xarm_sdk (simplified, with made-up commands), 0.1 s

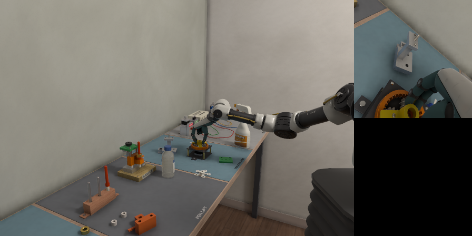R 480 -658 79, 2 -1 -100, 90 -44 3, 21, tips 14 28 124, 23 64 125, 6 64 125, -10 43 56, -22 42 51. Base. Camera 562 669 567, 3 -96 -26, -100 -3 -1
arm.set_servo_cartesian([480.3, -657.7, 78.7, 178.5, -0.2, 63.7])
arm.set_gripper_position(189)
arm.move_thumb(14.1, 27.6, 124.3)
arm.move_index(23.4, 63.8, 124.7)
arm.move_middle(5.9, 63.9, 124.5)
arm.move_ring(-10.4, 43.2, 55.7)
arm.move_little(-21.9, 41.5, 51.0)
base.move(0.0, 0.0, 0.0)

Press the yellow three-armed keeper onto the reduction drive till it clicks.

arm.set_servo_cartesian([477.6, -657.2, 63.9, 179.7, -0.4, 63.5])
arm.set_gripper_position(56)
arm.move_thumb(15.1, 39.9, 121.4)
arm.move_index(22.6, 58.3, 123.5)
arm.move_middle(5.6, 59.3, 123.3)
arm.move_ring(-10.6, 43.6, 55.4)
arm.move_little(-21.4, 41.5, 51.0)
base.move(0.0, -0.1, 0.0)
